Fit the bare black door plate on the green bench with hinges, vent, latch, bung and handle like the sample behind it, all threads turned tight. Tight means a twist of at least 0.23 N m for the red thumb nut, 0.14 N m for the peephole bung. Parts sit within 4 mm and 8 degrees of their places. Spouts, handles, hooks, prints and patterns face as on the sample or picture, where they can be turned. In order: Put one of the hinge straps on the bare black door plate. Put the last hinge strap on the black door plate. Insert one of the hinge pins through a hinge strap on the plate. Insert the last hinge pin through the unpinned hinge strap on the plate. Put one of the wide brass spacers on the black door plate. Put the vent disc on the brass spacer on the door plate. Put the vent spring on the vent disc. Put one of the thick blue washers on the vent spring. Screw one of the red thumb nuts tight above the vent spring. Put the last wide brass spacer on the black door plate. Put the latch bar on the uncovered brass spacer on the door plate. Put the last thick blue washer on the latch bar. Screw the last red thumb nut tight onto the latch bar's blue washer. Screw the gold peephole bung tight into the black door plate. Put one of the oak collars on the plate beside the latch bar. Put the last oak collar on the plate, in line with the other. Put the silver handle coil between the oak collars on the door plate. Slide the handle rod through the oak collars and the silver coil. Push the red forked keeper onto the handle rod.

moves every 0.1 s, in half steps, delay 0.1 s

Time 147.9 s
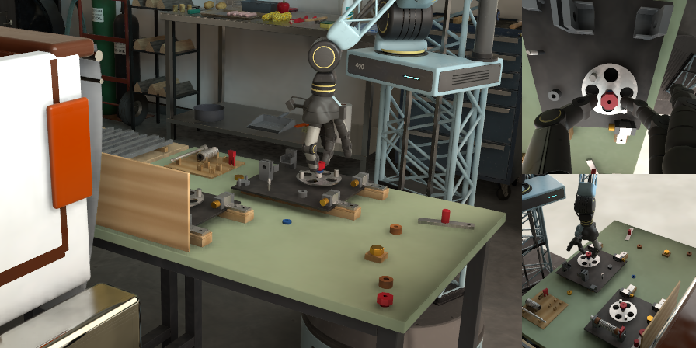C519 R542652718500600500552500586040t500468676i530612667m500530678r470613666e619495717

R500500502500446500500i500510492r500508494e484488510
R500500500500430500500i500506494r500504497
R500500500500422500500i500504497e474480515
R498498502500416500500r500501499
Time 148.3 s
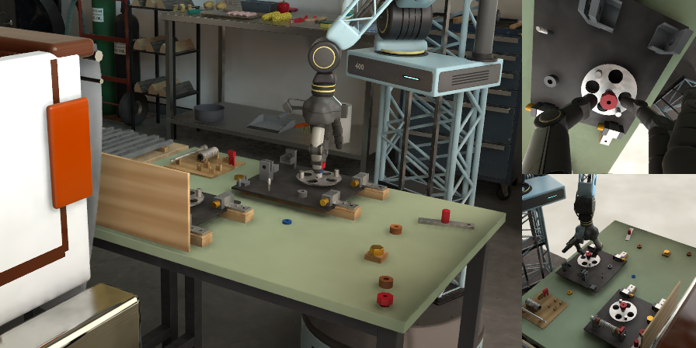C519 R542652718500600500504500600040t500468676i530623658m500530678r470624657e614492720

R500498502498414500500i500501499e470476517
R500498502500414500500
R500500500500414500500i500501499r500502498
R500500500500412500500
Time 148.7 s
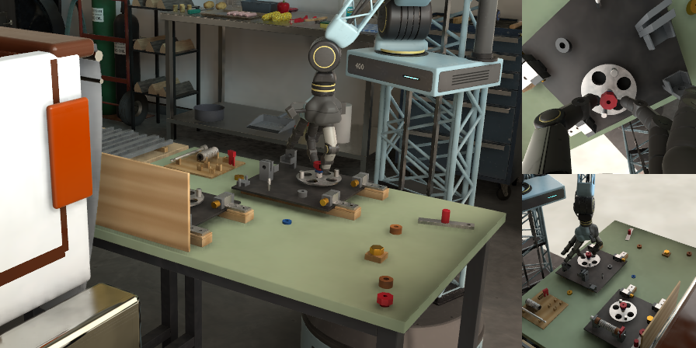C519 R542652718500600500449500586040t500468676i530621660m500530678r470623659e607487724

R498500500500410500500e461478523
R500500500500410500500
R500500500500410500500e461480523
R498498502500408498500
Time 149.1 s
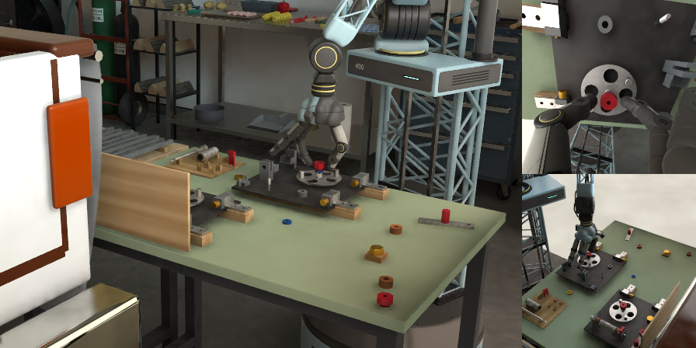C519 R542652718500600500406500534040t500468676i530623659m500530678r470623659e599482729

R500498500500406498500e459482525
R498498500498404500500
R500500500500400500500
R498500500500396500500e457486527
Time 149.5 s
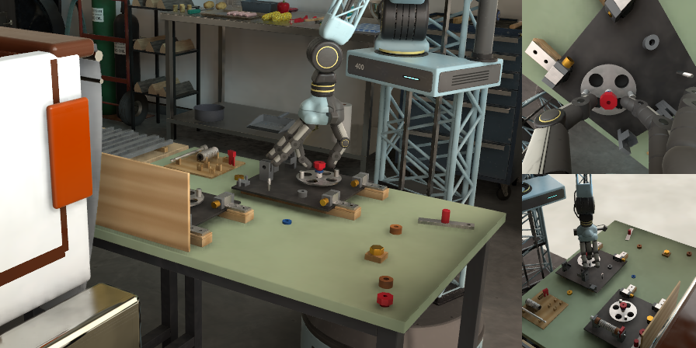C519 R542652718500600500407500462040t500468676i530623658m500530678r470623659e589477735

R500500498500394500500
R500498500500394500500
R500498502500394500500
R500500500500392500500
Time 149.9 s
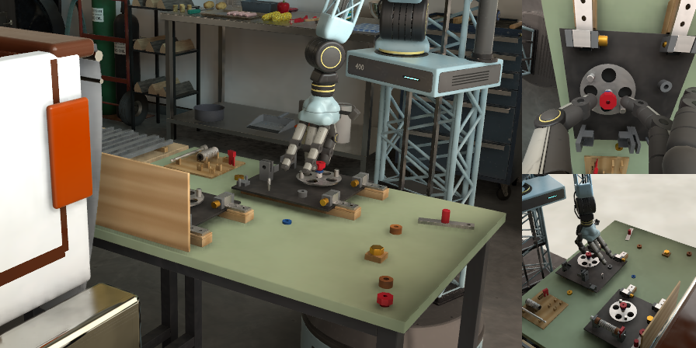C519 R542652718500600500464500407040t500468676i530623658m500530678r470623659e579475742

R500500498500392498500e459492523
R500500500500394498500
R500500500500394500500
R500500500500392500500
